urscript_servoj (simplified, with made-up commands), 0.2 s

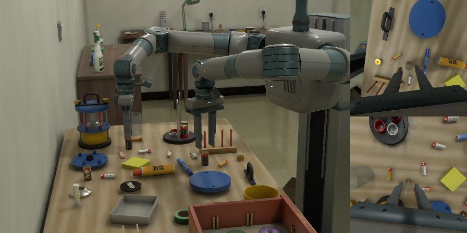R joints 98 35 -105 85 -83 80 -104, 686 -233 59, 0 0 -100, 46 89 0, 41. L joints 103 24 -105 114 97 -77 0, 519 61 82, 1 0 -100, 100 5 1, 43. Torso joints 618. Base. Camera 1364 1465 688, -44 -85 -30, -88 47 -3
right: servoj([1.7076, 0.6121, -1.8350, 1.4847, -1.4450, 1.3928, -1.8202])
right: rq_move(173)
left: servoj([1.8001, 0.4263, -1.8289, 1.9908, 1.6883, -1.3409, 0.0048])
left: rq_move(170)
set_torso([0.618])
set_base([0.000, 0.000, 0.0000])

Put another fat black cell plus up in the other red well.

right: servoj([1.6952, 0.6124, -1.8381, 1.4882, -1.4550, 1.3792, -1.8158])
set_base([0.000, 0.000, 0.0002])
